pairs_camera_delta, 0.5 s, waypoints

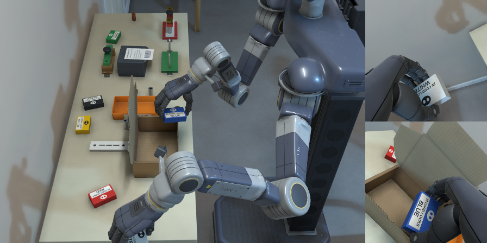R -28 -27 1445, -14 74 65, -95 9 -30, 70, tips 16 5 124, 21 90 126, 3 90 125, -13 88 122, -26 83 111. L -112 262 1031, 0 72 69, 97 -17 18, 43, tips 15 -16 124, 21 -74 125, 5 -74 126, -13 -74 122, -28 -71 109. Base. Camera 1140, 0 -72 -69

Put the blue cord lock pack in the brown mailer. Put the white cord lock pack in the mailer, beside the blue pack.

R: position x=-47 y=+31 z=+30 rotation rx=+1.4 ry=+16.4 rz=+4.8 grip=-15 thumb thumb_x=-1 thumb_y=+13 thumb_z=+0 index index_x=+0 index_y=-8 index_z=+0 middle middle_x=+0 middle_y=-4 middle_z=+0 ring ring_x=+1 ring_y=-1 ring_z=+0 little little_x=-1 little_y=+3 little_z=-2 | L: position x=+0 y=+0 z=+0 grip=-15 thumb thumb_x=+0 thumb_y=-13 thumb_z=-2 index index_x=+0 index_y=+7 index_z=-1 middle middle_x=+0 middle_y=+3 middle_z=-1 ring ring_x=+0 ring_y=+3 ring_z=+0 little little_x=+0 little_y=+0 little_z=+0
